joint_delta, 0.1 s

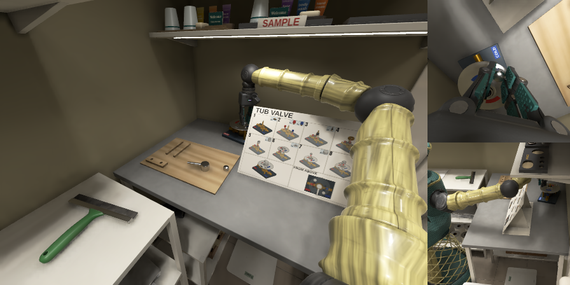R joints 137 62 46 82 110 92 -147, 745 -606 145, -1 1 -100, 36 93 0, 22. Torso joints 463. Base. Head -30 31. Camera 128 -47 495, 74 -43 -52, -51 -86 0

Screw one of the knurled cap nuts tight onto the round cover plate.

R490503511489491502346494
